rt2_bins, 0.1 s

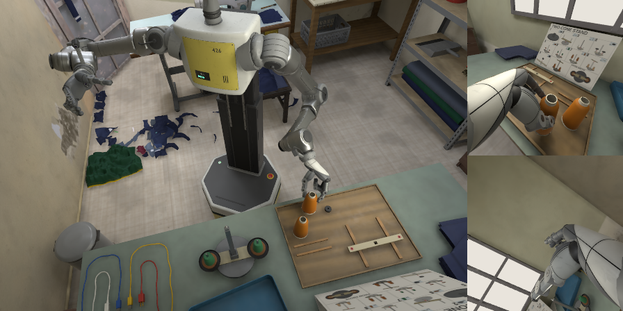R 532 -182 607, 23 97 8, 97 -22 -5, 104, tips 9 -10 133, 25 112 135, 7 113 135, -11 113 131. L 380 500 119, 68 -4 -73, -7 -100 0, 24, tips 14 -20 134, 16 -75 135, 7 -47 73, -11 -43 65. Base. Camera 965 495 1104, -54 -29 -79, -37 92 -9

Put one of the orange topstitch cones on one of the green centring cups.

0 128 128 128 128 128 128 0 128 128 128 128 128 128 128 128 128 128 128 128 137 116 137 128 128 131 232 127 128 128 128 128 128 128 128 128 128 128 128 128 128 128
